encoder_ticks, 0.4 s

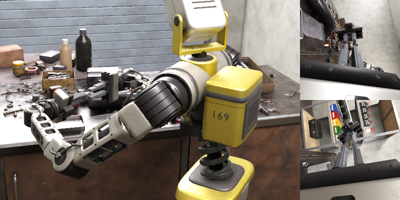R joints 24 24 -7 85 -68 77 -164, 489 -119 1015, 14 99 0, -1 0 100, 17. L joints 46 12 -41 65 -57 69 164, 497 -67 1015, -14 -99 0, -39 6 92, 12. Torso joints 441. Camera -402 1095 1619, 44 -81 -39, -87 -48 3
2316,2319,1965,3018,1276,2927,179,17,2568,2185,1581,2786,1400,2829,3909,12,441

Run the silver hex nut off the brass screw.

2325,2364,1908,3019,1330,2883,752,17,2537,2150,1660,2787,1321,2870,3346,0,442
